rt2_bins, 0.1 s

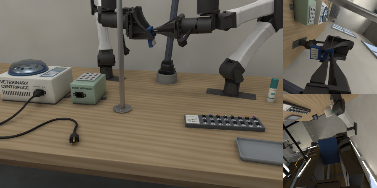R 209 -11 248, -6 100 -6, -98 -5 17, 44. L 219 10 269, 0 -100 -9, 16 -9 98, 7. Camera 1070 279 382, -86 -33 -38, -36 93 0

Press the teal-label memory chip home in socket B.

0 127 128 127 127 129 128 139 128 128 127 131 129 128 255
